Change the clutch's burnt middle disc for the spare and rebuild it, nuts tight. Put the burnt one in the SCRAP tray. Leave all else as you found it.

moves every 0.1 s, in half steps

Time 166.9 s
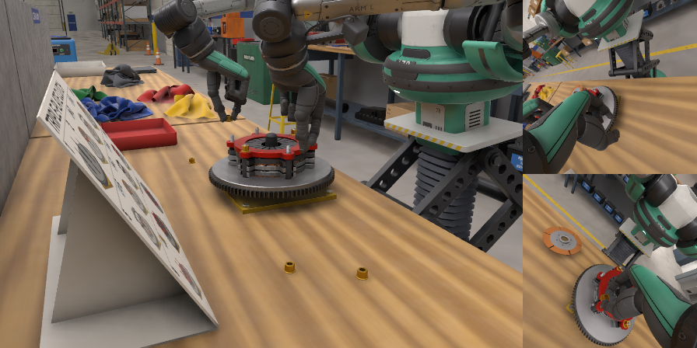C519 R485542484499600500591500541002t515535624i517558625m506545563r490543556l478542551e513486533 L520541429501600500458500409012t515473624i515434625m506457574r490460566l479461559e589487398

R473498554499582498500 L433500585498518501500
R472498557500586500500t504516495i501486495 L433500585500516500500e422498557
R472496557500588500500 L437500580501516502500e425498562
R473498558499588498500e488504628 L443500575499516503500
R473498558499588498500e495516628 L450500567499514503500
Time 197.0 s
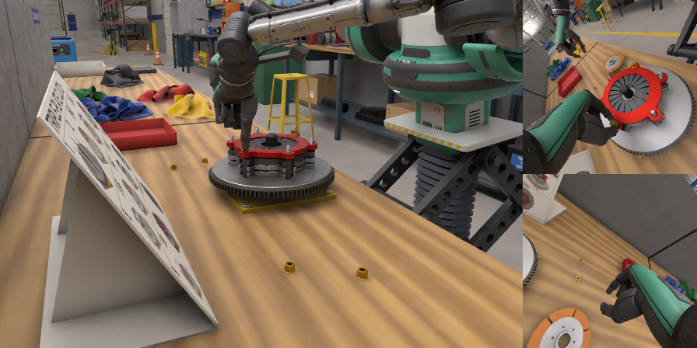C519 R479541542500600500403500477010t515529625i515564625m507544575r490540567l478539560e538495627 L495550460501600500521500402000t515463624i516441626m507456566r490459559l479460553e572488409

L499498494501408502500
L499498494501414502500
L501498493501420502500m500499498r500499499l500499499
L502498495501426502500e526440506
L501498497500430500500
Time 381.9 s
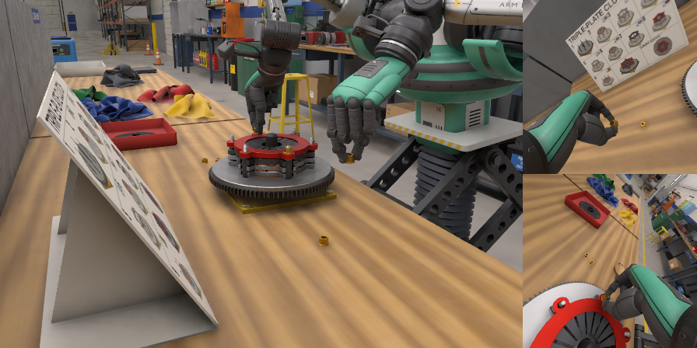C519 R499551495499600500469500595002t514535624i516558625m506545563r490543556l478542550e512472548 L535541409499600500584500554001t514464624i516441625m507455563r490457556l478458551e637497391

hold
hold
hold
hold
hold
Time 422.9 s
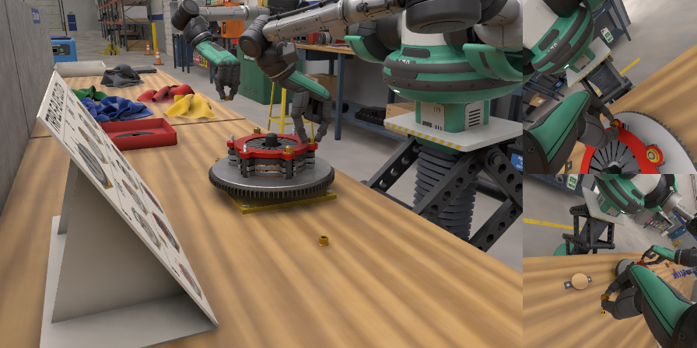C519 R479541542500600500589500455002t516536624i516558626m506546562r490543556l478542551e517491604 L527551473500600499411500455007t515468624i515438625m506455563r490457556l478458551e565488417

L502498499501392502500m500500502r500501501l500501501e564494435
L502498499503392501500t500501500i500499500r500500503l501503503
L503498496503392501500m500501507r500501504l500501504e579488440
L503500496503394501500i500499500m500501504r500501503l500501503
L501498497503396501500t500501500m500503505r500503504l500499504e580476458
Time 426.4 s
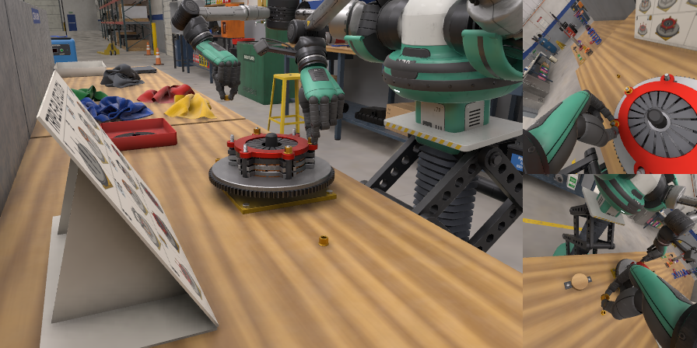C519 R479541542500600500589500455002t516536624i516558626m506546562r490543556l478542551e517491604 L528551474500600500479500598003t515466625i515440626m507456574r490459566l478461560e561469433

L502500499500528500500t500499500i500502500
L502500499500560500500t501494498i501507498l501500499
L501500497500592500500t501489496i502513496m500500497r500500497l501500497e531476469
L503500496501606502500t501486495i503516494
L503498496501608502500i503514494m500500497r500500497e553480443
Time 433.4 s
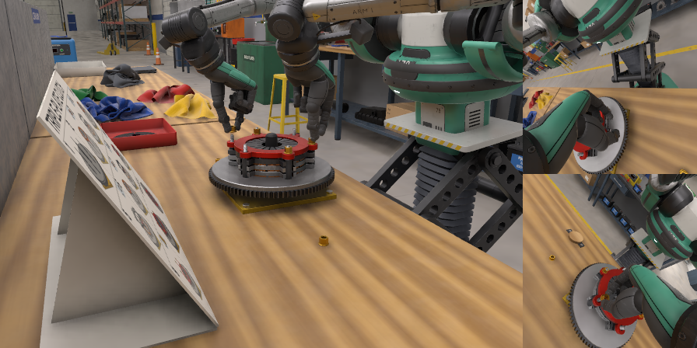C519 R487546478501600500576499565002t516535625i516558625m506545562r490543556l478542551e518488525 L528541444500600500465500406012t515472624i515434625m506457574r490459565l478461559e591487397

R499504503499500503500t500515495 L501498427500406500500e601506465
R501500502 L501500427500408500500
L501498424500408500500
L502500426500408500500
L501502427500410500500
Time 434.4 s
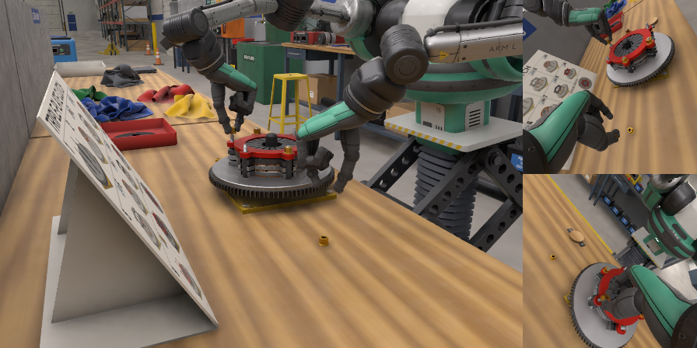C519 R487547478499600500576501565002t515535625i516558625m506545562r490543556l478542551e517488525 L528556414500600501580500440012t515472624i515434625m506457574r490459566l478461559e629496390

L500558500
L501544502
L503532501
L503516501
hold
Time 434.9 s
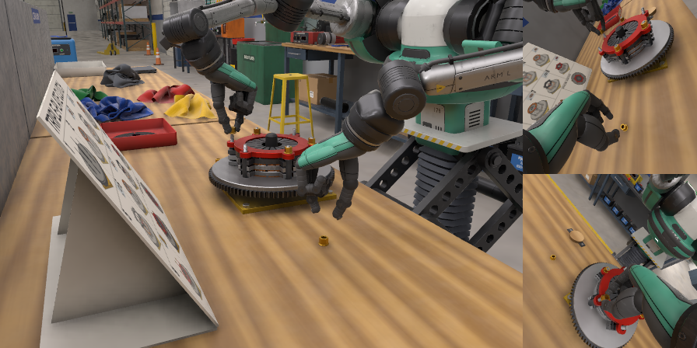C519 R487547478499600500576501565002t515535625i516558625m506545562r490543556l478542551e517488525 L528565414499600500580500440012t515472624i515434625m506457574r490459566l478461559e627497390

hold
hold
hold
hold
L499498503
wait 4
R498500501
R498502501500504500500
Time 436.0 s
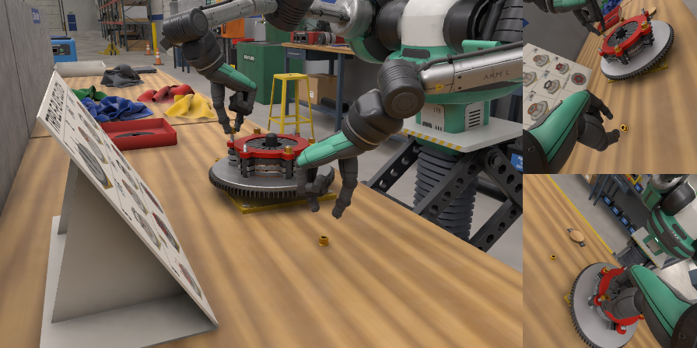C519 R487547478499600500576501565002t515535625i516558625m506545562r490543556l478542551e517488525 L528565414499600500580500440012t515472624i515434625m506457574r490459566l478461559e627497390

R498506501502512499500
R500508500502518499500
R500508500499518498500e491518512
R500508500499518498500
R501508502500520500500
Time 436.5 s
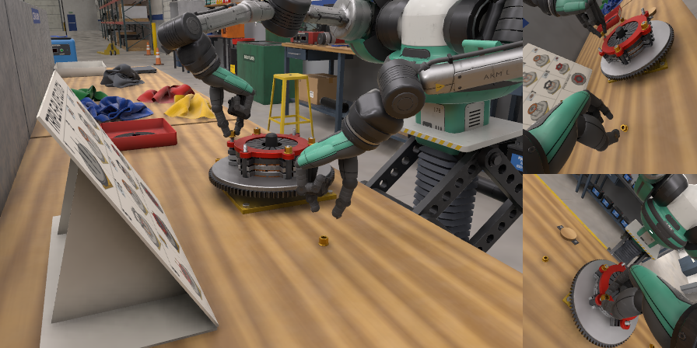C519 R487549478501600500584499554002t515535625i516558625m506545562r490543556l478542551e516491527 L528564414499600500580500440012t515472624i515434625m506457574r490459566l478461559e627497390

R500508500500520500500
R500506500500518500500
R500504500500514500500
R500502500
Rt503515495
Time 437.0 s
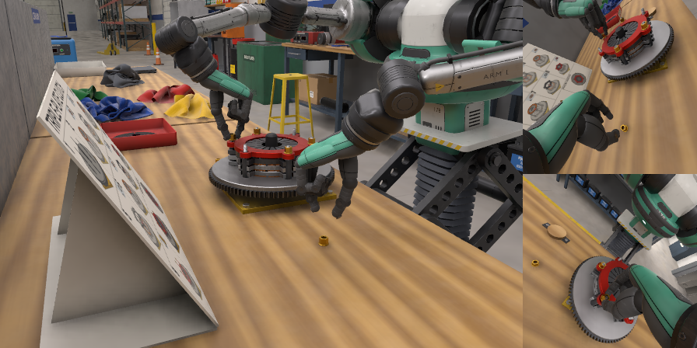C519 R487550478500600500591500542002t515536625i516558625m506545562r490543556l478542551e514492529 L528565414499600500580500440012t515472624i515434625m506457574r490459566l478461559e627497390

hold
hold
R500500500500508500500 L498522501
R500500500500518500500 L496546502
R498500501500534500500 L498552501
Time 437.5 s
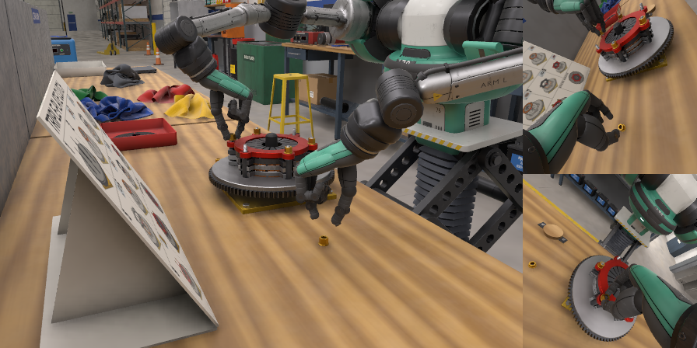C519 R487550478500600500593500537002t516536625i516558625m506545562r490543556l478542551e514492530 L528569415500600500580500439012t515472624i515434625m506457574r490459566l478461559e625498390

R499500503500552500500e474502553 L499542498
R499500503500578500500 L500530500
R499500503500598500500e463500607 L499522503
R499498503499606498500e469504622 L501512502
R499498503499606498500
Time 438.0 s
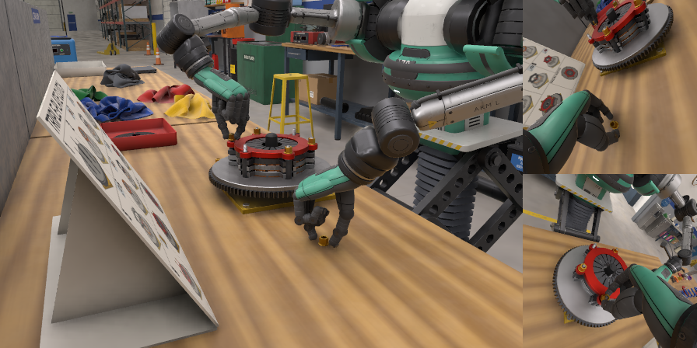C519 R487550478500600501594501466002t515536625i516558625m506545562r490543556l478542551e506492552 L527577415499600500580500439012t515472624i515434625m506457574r490459566l478461559e623499390

R499498503499604498500
R500498500500600500500
R500498500500596500500e511462583
R501498502498592501500
R501498502498584501500
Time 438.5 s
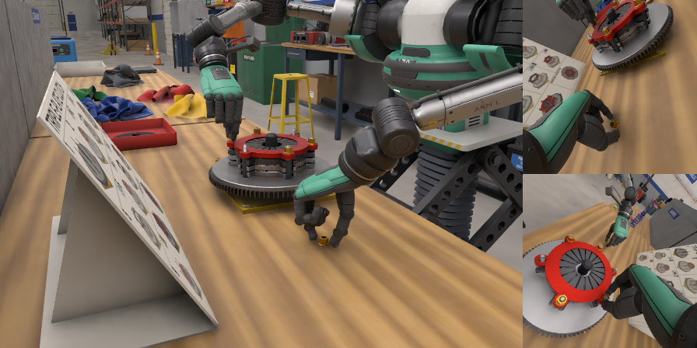C519 R487551478500600501531501405002t515535625i516558625m506545562r490543556l478542551e507485576 L527577415499600500580501440012t515472624i515434625m506457574r490459566l478461559e623499390

R500498500497578499500e521436521 L500500500
R502498499500574500500e523430504
R504498498500572500500
R503498496500566500500
R504496498500560500500
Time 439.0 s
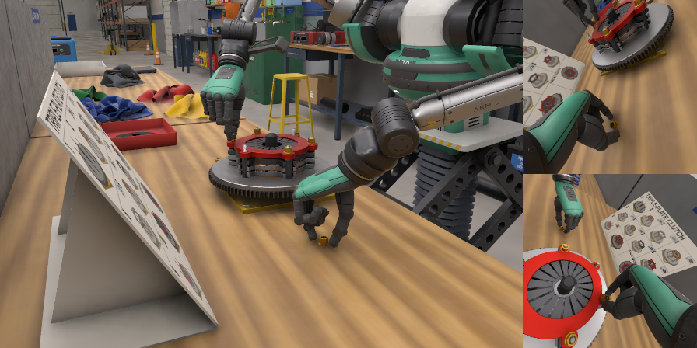C519 R487551479501600500465500406002t514535625i516557625m506545562r490543556l478542551e513466575 L527577415499600500580500439012t515472624i515435625m506457574r490459566l478461559e623499390

R502498499501560502500e539426442
R502498499501562502500e517470465
R502498499501564502500e491512489
R502500499503574501500e475538488
R502498499503586501500t506516495i502486495e470548478 Li500502500
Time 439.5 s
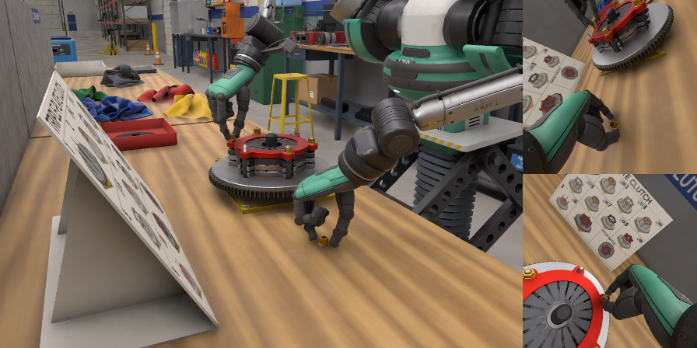C519 R487551479501600500419500442002t513535625i516557625m506545562r490543556l478542551e516461567 L527577415499600500580500439012t515472624i515435625m506457574r490459566l478461559e623499390

R504498498503594501500 Lt500495499i501506498m500500499r500500499l501499499
R504500498503600501500 Lt500499501i500499500m500500501r500500501l501500500
R504500498503604501500 Li500498500m500500501
R503498496503606501500e492544420 Lt500502501m500500501l500500501
R501500497502608499500e485568428
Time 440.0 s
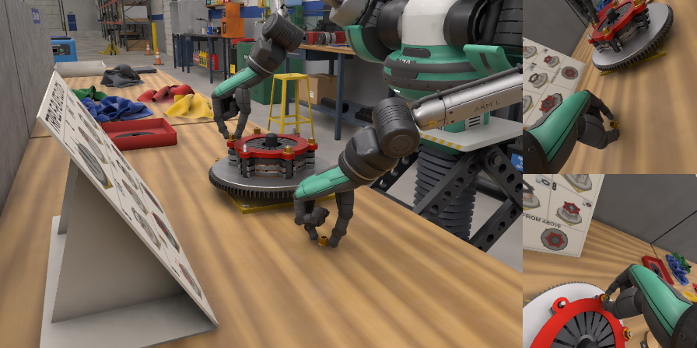C519 R487550479500600499404500529002t514536625i516558626m506545562r490543556l478542551e513468550 L527577415499600500580501440010t515471625i515435625m506456575r490459566l479461560e623499390

R502500499502608499500
R502500499504608498500e510542423
R502500499504608498500e517534424
R502500499504610498500
R502500499502600499500
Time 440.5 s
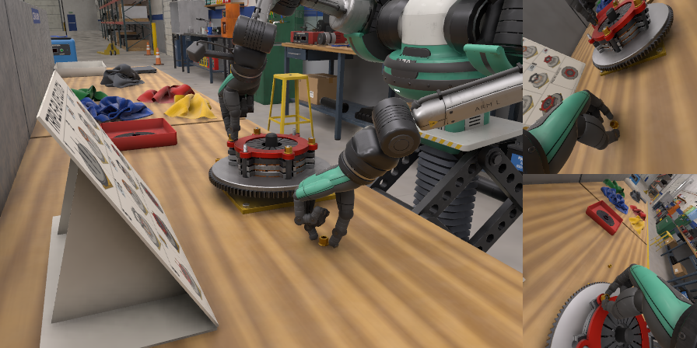C519 R487550479500600499472500596002t515536625i516558626m506545562r490543556l478542551e515481533 L527577414499600500580501440011t515471625i515435625m506456575r490459566l479461560e623499390

R503500501502560499500
hold
hold
hold
R500500500
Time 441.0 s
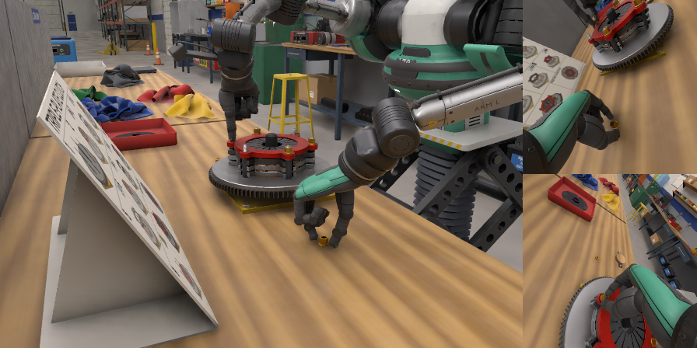C519 R487550479500600500498500600002t516536625i516558626m506545562r490543556l478542551e515485530 L527577414499600500580500440011t515472625i515435625m506456575r490459566l479461560e623499390

Rt502511496i502489496 Lt500495500i500502501
Rt500503499i500497499 Lt500494500i500504501
R500500500500496500500t500499500i500501500 Lt500494500i500505500
R502500499500486500500t500499500i500501500 Lt500494500i501507500
R502500499500470500500t500498500i500502500 Lt500495500i501507500
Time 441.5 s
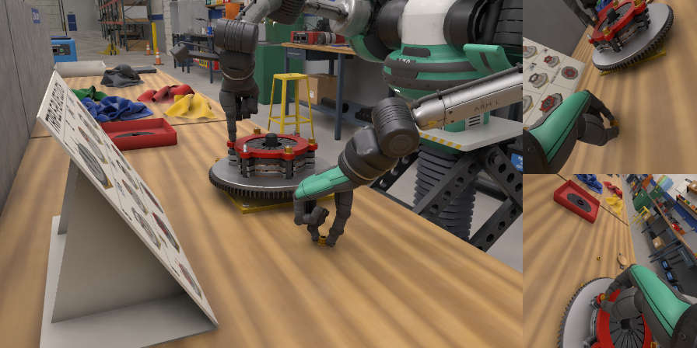C519 R487550479500600500491500600005t516534625i516560626m506545562r490543556l478542551e515484530 L527577415499600500580500440003t515466625i516440626m506457575r490459566l479461560e623499390

R500500500500438500500t500498500i500502500e497466527 Li500503500
R498498501498408501500t500495500i499505500m500500502r500499502l500499501 Lt500494497i501506497m500500499r500500499l500500499
R501498502498394501500i499504499m500500504r500498504l501498503 Lt501488495i502511495m500500497r500500497l500500497
R501496502498392501500t499498500i499502500m500499505r500499503l501498506e489456570 Lt502485494i503515494l501500497
R499498503500394500500m500498508r500499506l500500504 Lt501485495m500500497r500500497
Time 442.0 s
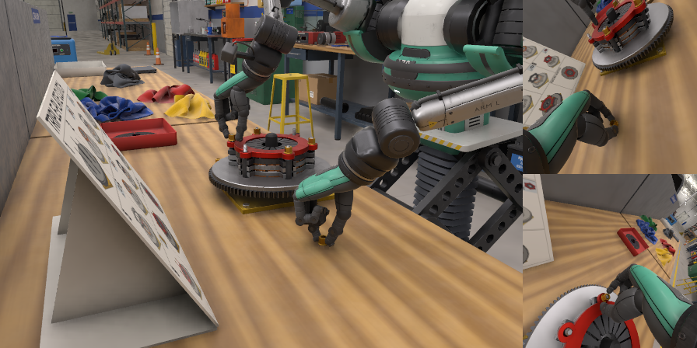C519 R487550479500600500418500557011t516529625i515565626m506545567r490541559l479540555e513474542 L527577415499600500580501439000t515464624i517442625m506456572r490459564l479461557e623499390

R499498503500394500500i500499500m500499505l500500502e491472578 Lm500500497r500500497l501499497
R498500501498394501500m500501504l500500502 Lm500500497
R498498501497396499500m500500502r500500502e492492593 Lm500500497r500500497
R498498501497398499500m500500502r500500502 Lt502486496m500500497r500500497l500500498
R498498501498398501500l500500502e498508588 L500498500
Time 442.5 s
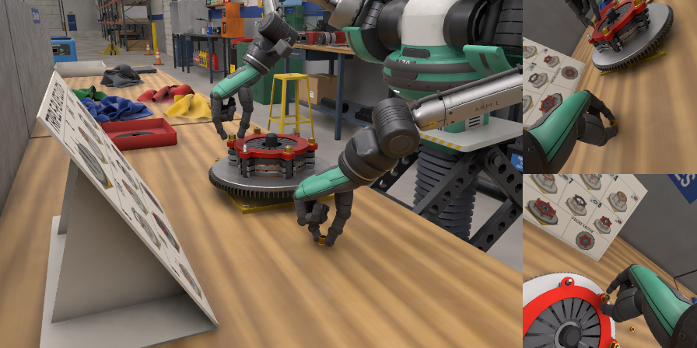C519 R487550479500600500406500465010t515530625i515564625m507544573r490541565l478540558e510471565 L527577415499600500580501439000t515464624i517441625m506456568r490459560l479460554e623499390

R498500501498402501500m500500502r500500502 L500490500m500500497r500499497l500499498
R497498499497406499500r500499501 L500484500
R496500502497414499500e500522546 L500482500t503486495m500500497r500499498l500499498
R496500500497422499500l501499500 L500484500
R495498498497428499500e489550526 L500484500
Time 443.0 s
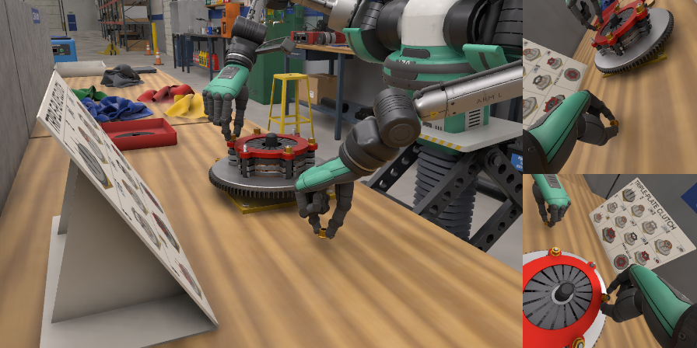C519 R487550479499600501461500408010t515530625i515564625m507544574r490540566l479539559e510476580 L527573414499600500580500440000t516464624i517441626m507456564r490459557l478459551e624499390

R495500498497428499500e483582523 L500484500m500499498r500499499l500499499
R496502500499426498500e482598508 L498486501
R497504504501418497500 L501492502
R498500501499408498500
R501500497497400499500
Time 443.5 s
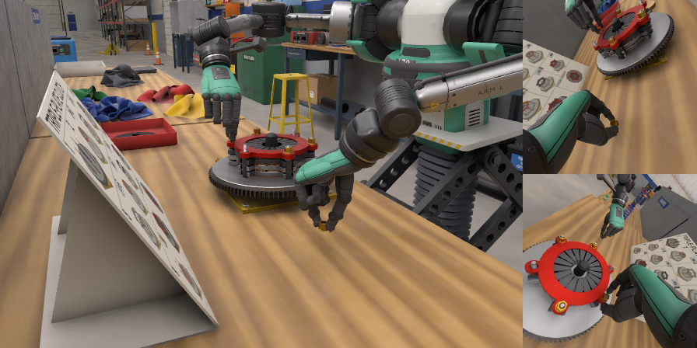C519 R487551479500600500535500406010t515530625i515564625m507544574r490540566l479539559e506495579 L527571415499600500580500440001t516464624i517441626m507455562r490458556l478458551e625498390

R501500497498398501500
R502500499500396500500
R504502498500394500500e500506388 L500500500
R504502498500392500500
R502500499501392502500e522488374
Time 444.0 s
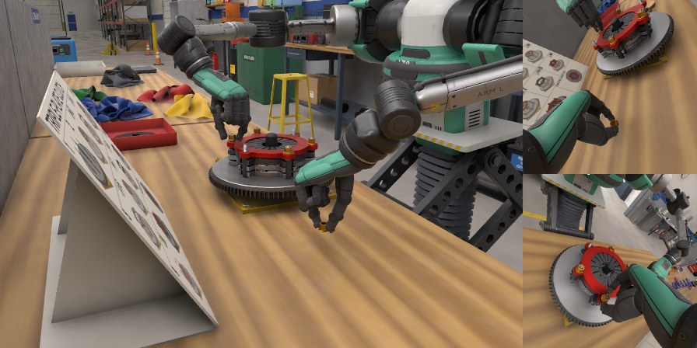C519 R487551478501600499597499476010t515530625i515564625m507544574r490540566l479539559e505501554 L527571415499600500580500440001t516464624i517441626m507455562r490458556l478458551e625498390

R504498498501392502500
R504498498502394504500e539484389
R504500500502404504500e538468411
R501496502502414504500e537452434
R497494504502434504500e529458454
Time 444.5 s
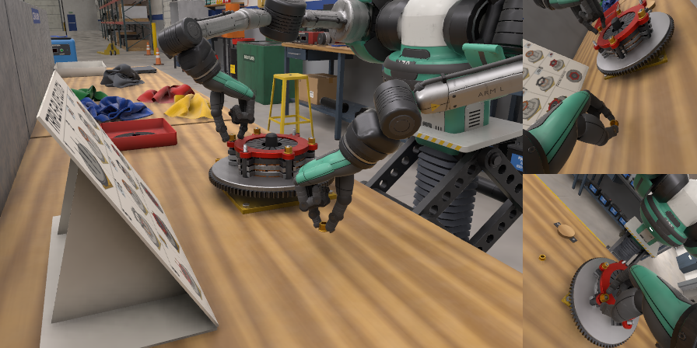C519 R488551478501600499581500558010t515530625i515564625m507544574r490540566l479539559e514494529 L527571414499600500580500440001t516464624i517441626m507455562r490458556l478458551e625498390

R499498503501466502500
R499500503501490502500
Lt503486495r499499500
hold
R500498500
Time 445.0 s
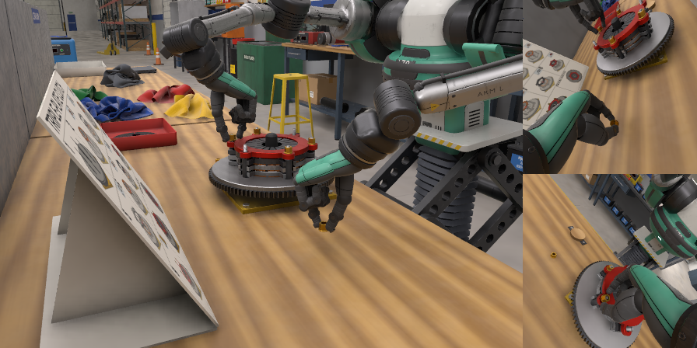C519 R487551479500600500576500565010t515530625i515564625m507544574r490540566l479539559e516492526 L527571415499600500580500440001t517464624i517441626m507455562r490457556l478458550e625498390

Rt500504499i500498500 L500496500
Rt500507499i501495500 L500472500
R500498500500502500500 L500444500
R500498500500504500500t500499500i501495500 L498416501
R501500502500506500500i500495500 L499400503
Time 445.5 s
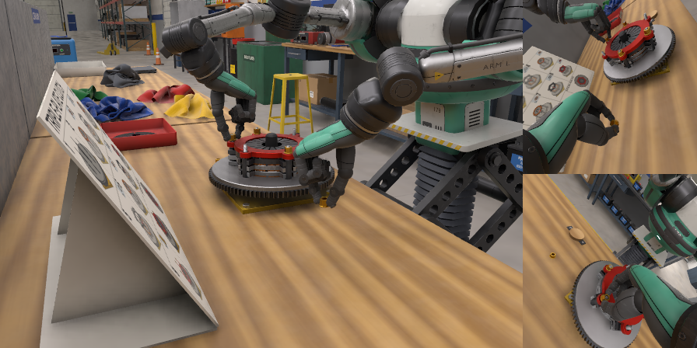C519 R487550478500600500577500564004t515533624i516559626m507544574r490540566l479539559e516492526 L527558414499600500580501440001t517464624i517441626m507455562r489457556l478458550e627497390

R501500502500514500500t500503499i500497499 L501392502502496499500
R500500500500526500500t501510498i501493497m500500498r500501498l500501499 L502398499501490497500e512480500
R497500499500556500500t501515496i502488495m500500497r500500497l500500497e482512533 L504434495499480498500e515486503
R498498501500588500500t501515495i502487495l501500497 L506472494500468500500
R496500502500606500500m500500497r500500497l501500497 L509496495502462499500
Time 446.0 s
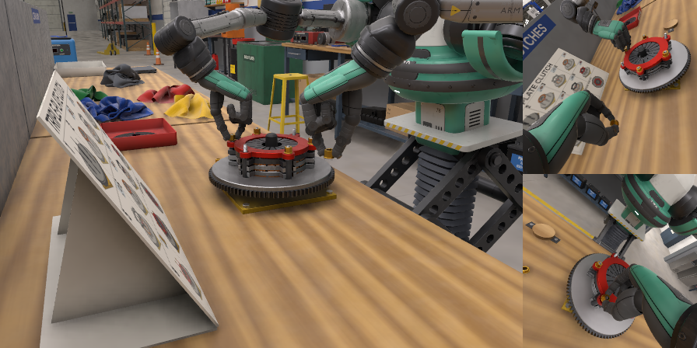C519 R487551478499600500598501519001t513535624i516558625m507544572r490540563l479539557e512494533 L529541413500600500590500456001t517464624i517441626m507455562r489457556l478458550e632494391

R498498501499608498500t503513496i502487495m500500497r500500497 L510498497502462499500
R499496503499608498500m500500497l500500498 L510500497500464500500
R498496501499608498500t504512496m500500497r500500497l500500498e482480620 L509500495500464500500
R498496501500606500500 L508498493499462498500
R501496502498602501500t504513496m500500497r500501497l500501498 L511500494499462498500
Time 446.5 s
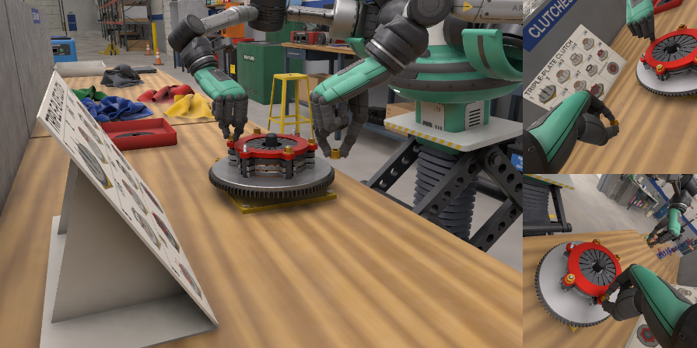C519 R487551478500600502571501429001t514535624i516558625m507544567r491540559l479539554e505490562 L531540412500600500599500489001t517464624i517441626m507455562r489457556l478458550e638496392

R501496502498596501500e510462588 L510500497500462500500
R501496502497592499500m500500497l500501498 L510500497500462500500
R500496500497586499500m500500497r499501499e521440546 L511500494500462500500e502502499
R501496502498580501500 L510500492500462500500
R503496501501574502500e523436508 L509498495500464500500
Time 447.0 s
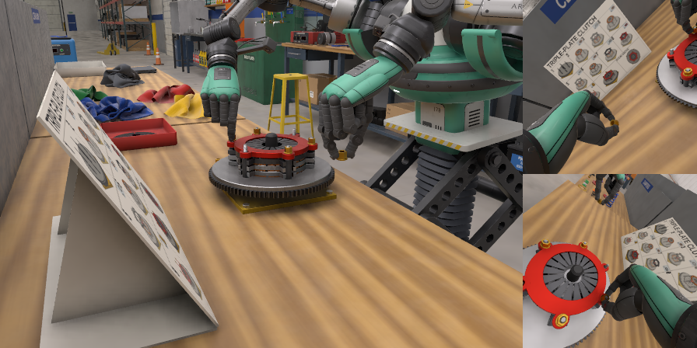C519 R487551479500600500499500400001t515535624i516558625m507544563r490541557l479541551e509477577 L533541410499600500597501524001t517464624i517441626m507455562r489457556l478458550e640498392

R504496498500570500500m500501499r500501499l500501499e524436489 L509500495501468497500
R504496498500564500500 L507500496499472498500
R505496497500560500500 L507500496499476498500
R504496498501558502500e556404423 L507500496500480500500
R504496498501558502500e542440440 L506500494500484500500
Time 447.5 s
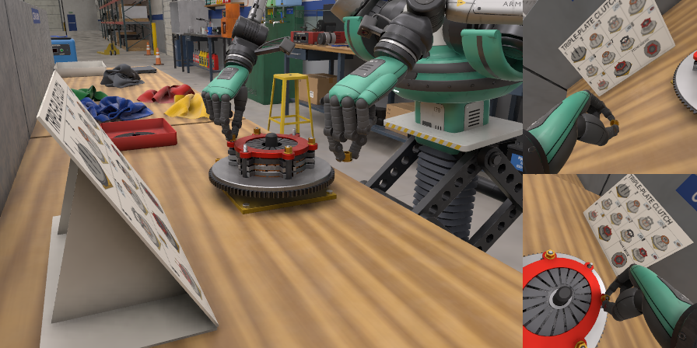C519 R487551479501600500444500417002t513535624i516557625m507545563r490542556l478542551e519456567 L535541409500600500589500546001t517464624i517441626m507455562r489457556l478458550e638497392

R504498498501556502500t506514496i502488496r500501500e514482472 L505498497500486500500
R504498500501564502500e487516493 L503498501500488500500
R502498499503578501500e473536492 L503498501499490498500
R504498498503590501500e463554479 L504502498499492498500
R503498496503598501500e467556461
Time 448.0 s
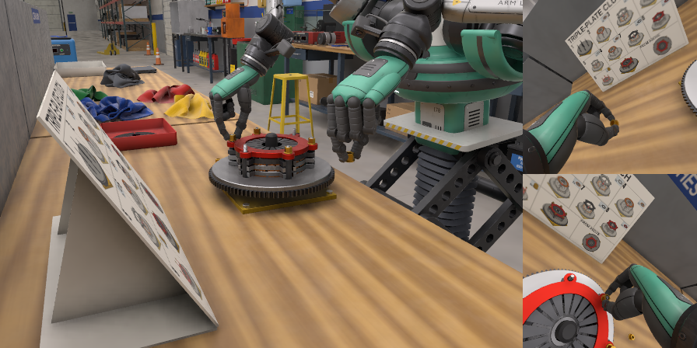C519 R487551479500600500404500472002t514536624i516558625m507545563r490543556l478542551e516460562 L536541409500600499584500555001t517464624i517441626m507455562r489457556l478458550e637496392

R503498496502602499500 Lt500487496
R503500496502604499500e494534419
R503498496503606501500e487558423
R504500498504608500500 L500500500
R502500499504610498500
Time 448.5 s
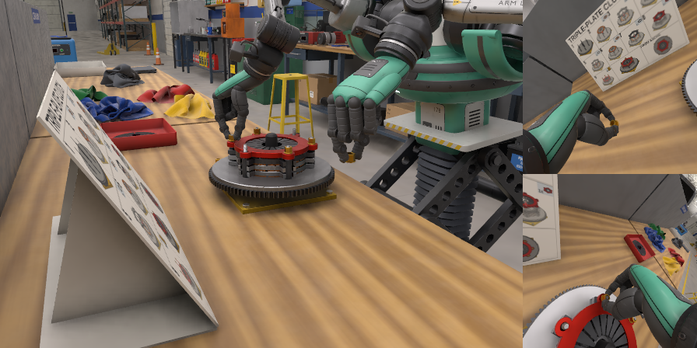C519 R487551479500600499423501563002t515536624i516558625m507545563r490543556l478542551e512473545 L536541409500600499584500555001t516464624i517442625m507455562r489457556l478458550e637496391

R501500497504610498500e513540424 Lt502486495
R502500499502608499500
R502500499502608499500
R502500499502582499500
R503500501502538499500
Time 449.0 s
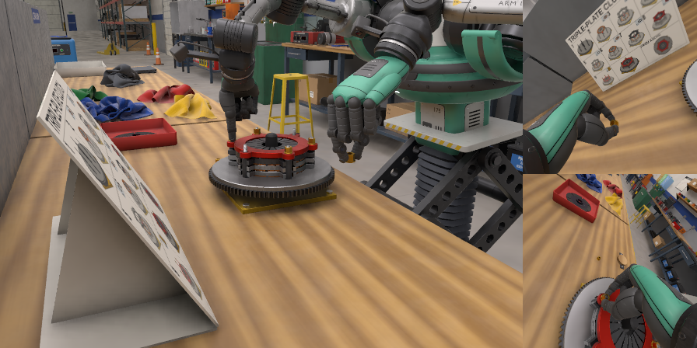C519 R487551479499600500498500600002t516536624i516559625m507545563r490543556l478542551e515484530 L536541409500600500584500555001t517464624i517441625m507455562r489457556l478458550e637496391

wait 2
R500500500
hold
Rt501509497i501490497
Rt500503499i500497499
R500500500500496500500t500499500i500501500
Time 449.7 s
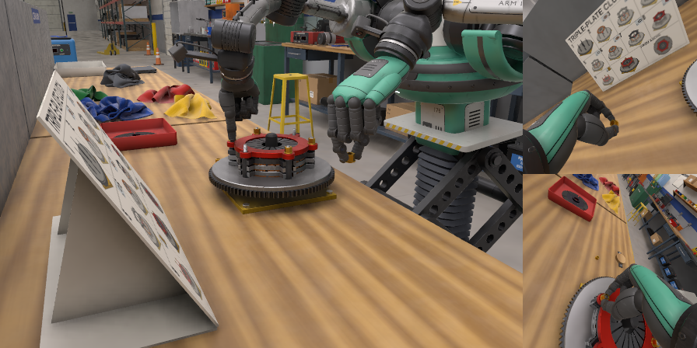C519 R487551479500600500498500600002t516535624i516559626m507545563r490543556l478542551e515485530 L536541409500600500584500555001t517464624i517441625m507455562r489457556l478458550e637496391

R500500500500486500500t500499500i500501500
R500500500500470500500t501498500i500502500
R501500502500438500500t501497500i500502500
R501498502500408500500t500496500i499504500e492456543
R501498502498394501500
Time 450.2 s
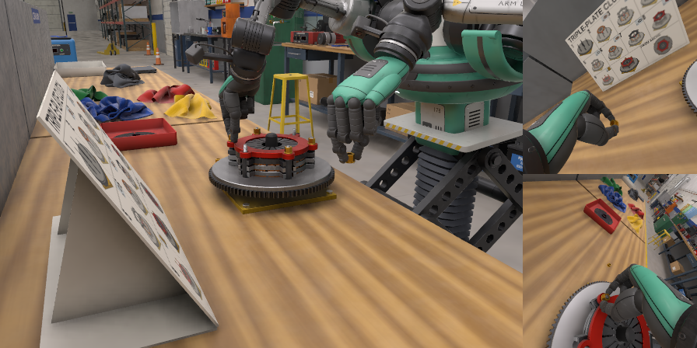C519 R487551479500600500456500590008t517531624i515562626m507545563r490543556l478542551e514480535 L536541409500600500584500555001t517464624i517441625m507455562r489457556l478458550e637496391

R501498502498392501500i500501500m500500502r500499502l500499501
R501500502500394500500t499499500m500499505l500499503e490466572
R498498501500394500500t499500500m500497506r500498506l501498506
R498498501498394501500m499500505r500499504e492478589 L500498500
R498498501497396499500t499500500m499500502l500499503
